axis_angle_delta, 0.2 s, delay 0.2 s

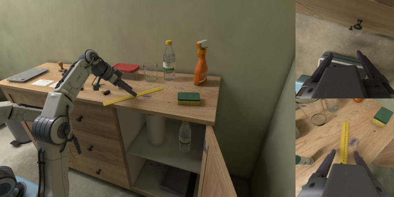R 762 -262 833, 46 -45 -77, -70 -71 0, 61. L 570 76 491, 0 0 -100, 34 -94 0, 80. Camera 135 -643 1216, 78 37 -51, 39 -92 -8

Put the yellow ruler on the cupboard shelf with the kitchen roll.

right position: 0.0 0.0 -1.9
left position: 0.0 0.0 0.0
